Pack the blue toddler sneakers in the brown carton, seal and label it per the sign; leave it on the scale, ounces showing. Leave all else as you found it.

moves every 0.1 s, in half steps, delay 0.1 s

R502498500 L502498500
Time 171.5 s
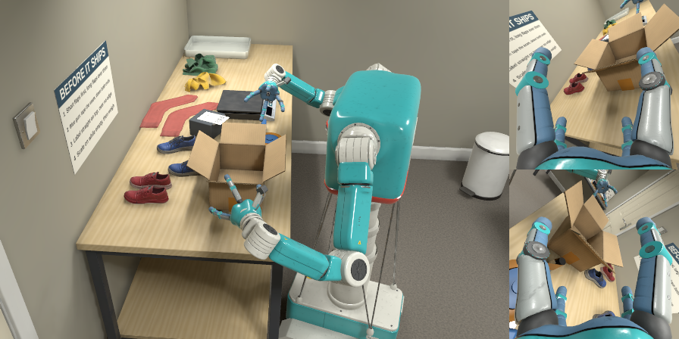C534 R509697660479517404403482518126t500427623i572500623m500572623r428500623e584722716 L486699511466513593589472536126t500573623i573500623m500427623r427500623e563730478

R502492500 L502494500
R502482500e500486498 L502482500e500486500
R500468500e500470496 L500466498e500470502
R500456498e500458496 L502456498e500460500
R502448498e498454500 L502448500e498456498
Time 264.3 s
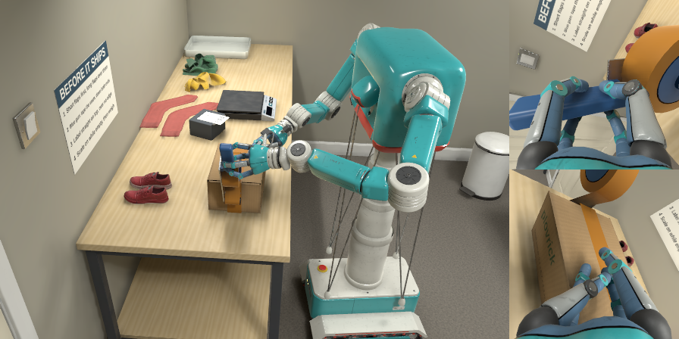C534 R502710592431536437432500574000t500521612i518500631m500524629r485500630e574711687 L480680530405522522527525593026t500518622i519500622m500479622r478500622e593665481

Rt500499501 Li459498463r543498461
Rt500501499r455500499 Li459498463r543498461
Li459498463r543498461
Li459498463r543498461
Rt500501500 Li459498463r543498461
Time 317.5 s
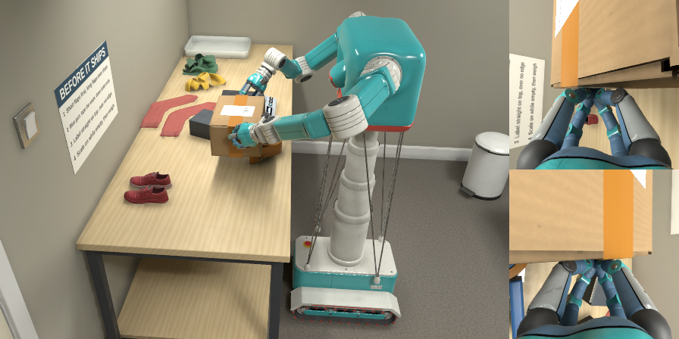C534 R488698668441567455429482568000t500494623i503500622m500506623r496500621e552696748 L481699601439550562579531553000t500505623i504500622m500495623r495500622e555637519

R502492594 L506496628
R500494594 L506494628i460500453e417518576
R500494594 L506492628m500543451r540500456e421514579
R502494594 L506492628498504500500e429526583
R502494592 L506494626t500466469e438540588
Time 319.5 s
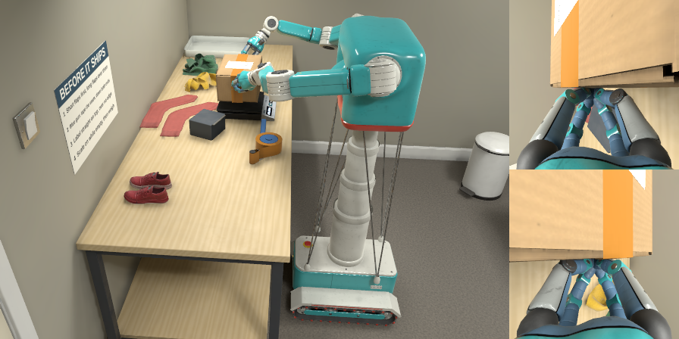C534 R486701782440567456429482568000t500494622i503500622m500506623r496500621e589676795 L478702715440550562579531552000t500505623i504500622m500495624r495500622e522657612

R499508486 L511506519
hold
hold
R499512482 L511510515
R499526482 L511524515
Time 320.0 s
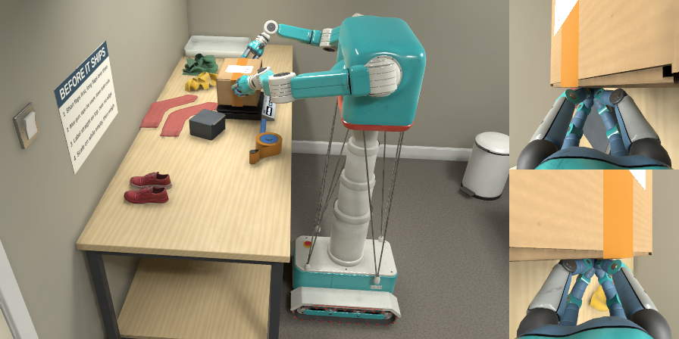C534 R486705783440567456429482569000t500494622i503500622m500506623r496500621e589678794 L478706716440550562579531552000t500505623i504500622m500495624r495500622e524659614

R501528484 L513526517
R501522484 L513520517
R501518482 L511516515
R499514482 L511512515
R499508482 L511510515
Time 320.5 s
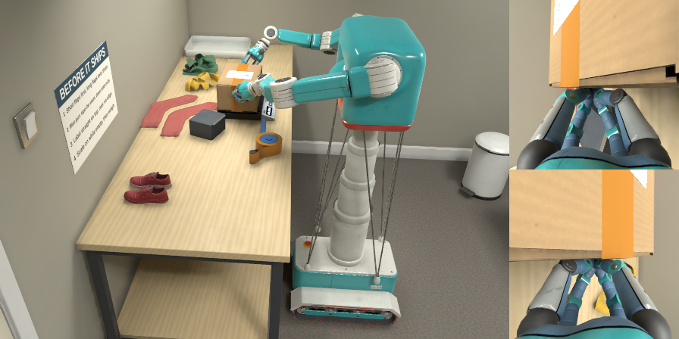C534 R486712783440567457430482569000t500494622i503500622m500506623r496500621e589681793 L479713716440549563580531552000t500505623i504500622m500495624r495500622e526665615

hold
hold
hold
R500496502 L507498491e493494488
R504492524 L508494469e482488465
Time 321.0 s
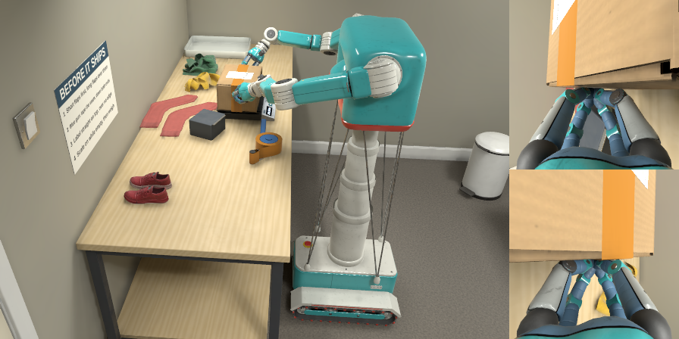C534 R486714783440567456430482569000t500494623i503500622m500506623r496500621e589682792 L479714716440549563579531552000t500505623i504500622m500495624r495500622e526666615

R509474546 L503478452
R519456551 L509458447
R527434552 L518434445
R537418550500500500500t500532471m500458452r538500457 L526418444t500467470i459500454m500542451r539500456e474444434
R547408541t500523481i469500469m500466468r530500472 L539410449t500476479i467500468m500534466r531500470e478436441
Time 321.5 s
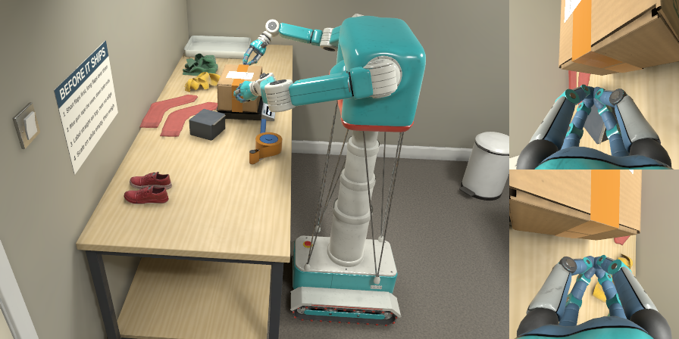C534 R489705794441567456429482568000t500494623i503500622m500506623r496500621e590676796 L481706704441550563580531551000t500505623i505500623m500495624r495500622e520660601

R556408532t500509494i487500490m500484489r512500492 L549408457t500490493i485500489m500516488r515500490e485440451
R560406528t500488500i514500500m500511499r487500501 L554408462t500511500i511500500m500490499r490500501e489440459
R556412524t500478500i524500501m500522500r476500502 L552416465t500520500i521500501m500479500r479500501
R533446514t500478500i525500501m500522500r475500502 L533446478t500523500i524500501m500476500r476500501
R512482505 Lr482500501
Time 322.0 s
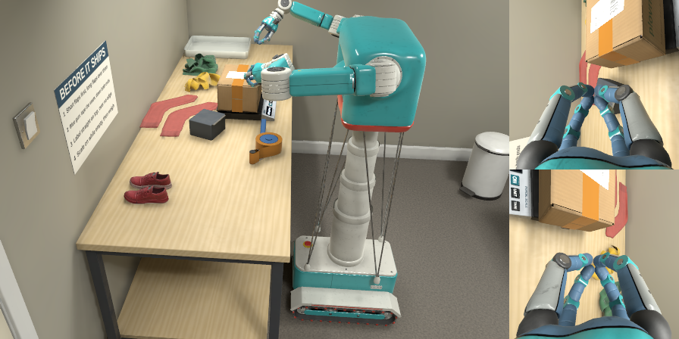C534 R504681804440567456429482568017t500484623i512500622m500514622r487500622e601664802 L494682692441550563580531551013t500514623i512500622m500488623r488500623e516644588

Rt500495500 Lm500490500
Ri503500500m500503500r497500500 Li504500500
Li501500500m500499500r499500500
hold
hold
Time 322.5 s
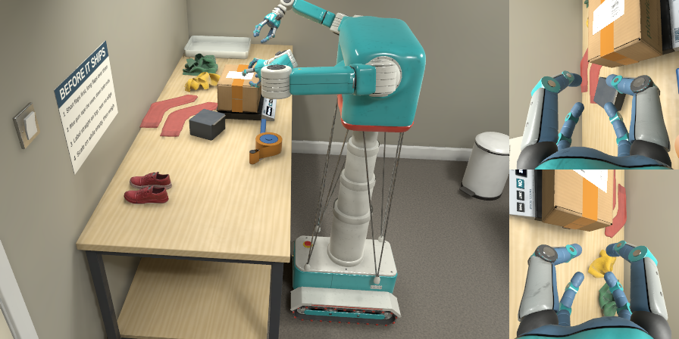C534 R505679804441567456429482568046t500470623i530500623m500530623r470500623e602663803 L495680691441550563580531551047t500530623i530500623m500470623r470500624e516642587

hold
hold
hold
hold
hold
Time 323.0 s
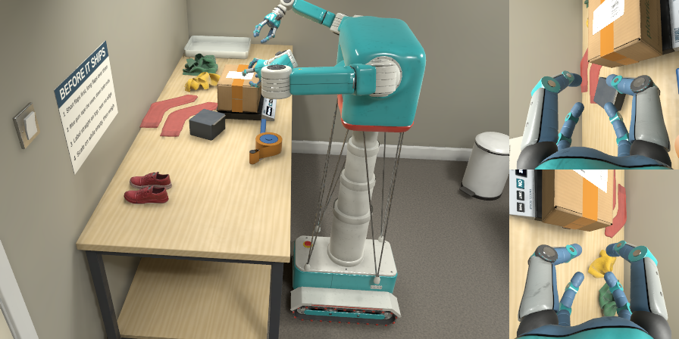C534 R505679804441567456429482568046t500470623i530500623m500530623r470500623e602663803 L495680692441550563580531551047t500530623i530500623m500470623r470500624e516642587

hold
hold
hold
hold
hold
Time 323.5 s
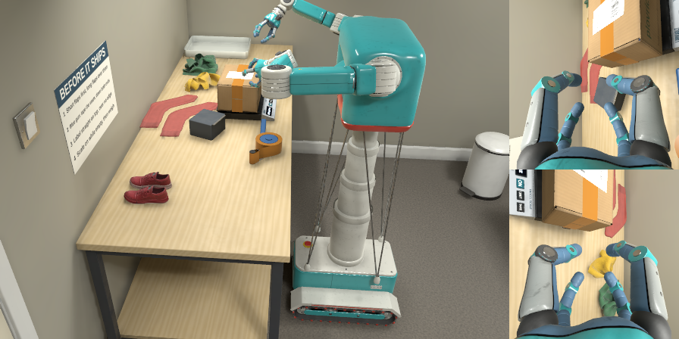C534 R505679804441567456429482568046t500470623i530500623m500530623r470500623e602663803 L495680692441550563580531551047t500530623i530500623m500470623r470500624e516642587

done
